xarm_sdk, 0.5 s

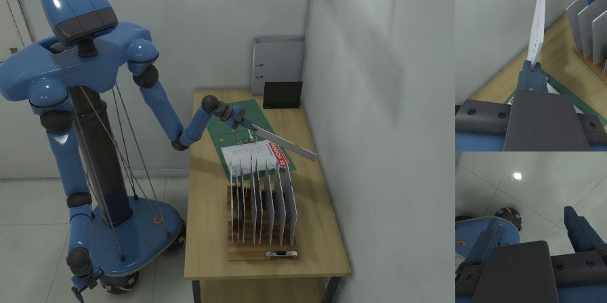R 459 -443 713, 0 0 -100, 0 -100 0, 94. L 551 418 1077, 75 47 -47, 11 -78 -61, 2. Base. Camera 1364 -660 2155, -50 55 -67, 74 67 1
right.set_servo_cartesian([459.4, -443.0, 713.2, 180.0, 0.0, 0.0])
right.set_gripper_position(850)
left.set_servo_cartesian([550.9, 417.6, 1077.4, -127.1, -39.6, -32.4])
left.set_gripper_position(18)
base.move(0.0, 0.0, 0.0)

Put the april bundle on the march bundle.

right.set_servo_cartesian([459.3, -443.0, 713.2, 180.0, 0.0, 0.0])
left.set_servo_cartesian([498.3, 383.1, 971.7, -108.7, -18.4, -12.5])
left.set_gripper_position(0)
